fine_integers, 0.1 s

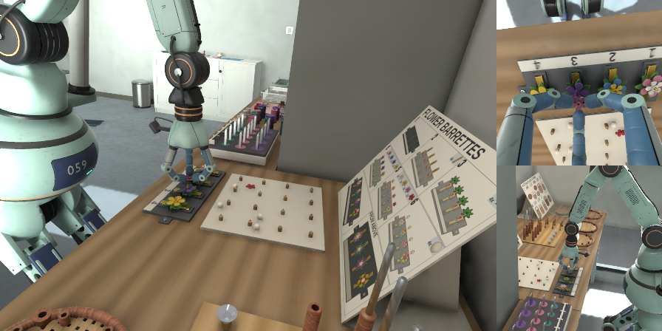R 357 5 50, 1 0 -100, 58 82 1, 18, tips 0 -18 132, 15 9 132, -14 8 132. Base. Camera 626 -591 383, -19 89 -41, 97 25 8
35675,506,4978,9457,29820,99,1814,0,-1815,13182,1476,868,13234,-1402,756,13207,0,0,0

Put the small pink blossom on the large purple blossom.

35513,125,4452,9453,29836,19,314,0,-1661,13100,1127,520,12939,-1143,672,13027,2,-1,0
